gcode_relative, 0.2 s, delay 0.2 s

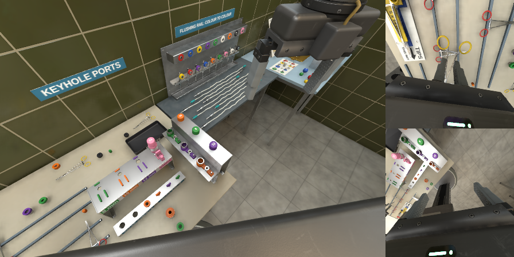R 328 -206 522, 0 0 -100, 0 -100 0, 110. L 101 509 126, 0 0 -100, 96 28 0, 19. Base. Camera 126 -12 697, 61 -9 -79, -14 -99 0

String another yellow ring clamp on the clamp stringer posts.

T1 G91 G1 X0.5 Y1.2 Z0.1
T2 G91 G1 X-1.2 Y-0.5 Z0.0 A0.0 B0.0 C0.0 S16.1
M100 (base) -8.6 -0.4 5.3
